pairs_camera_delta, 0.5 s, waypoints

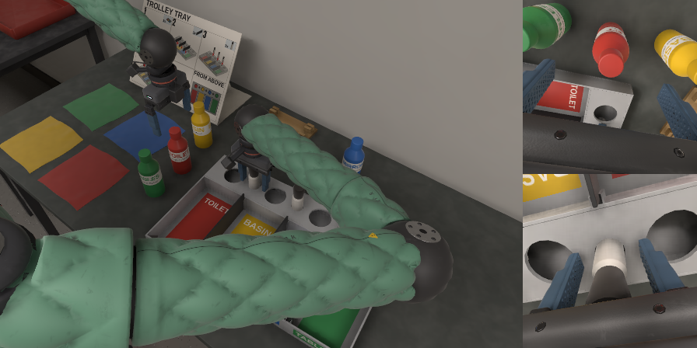R -19 19 1127, 0 67 74, -84 -40 36, 60. L -236 -148 1100, 1 67 74, 54 -63 56, 110. Base. Camera 922, 0 -67 -75

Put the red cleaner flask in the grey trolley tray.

R: position x=+0 y=-17 z=-20 rotation rx=+0.1 ry=+0.0 rz=-0.2 | L: position x=+0 y=+4 z=+5 rotation rx=-0.1 ry=+0.0 rz=+0.0 grip=-30 | base forward=+0 left=+0 turn_left=+0.0
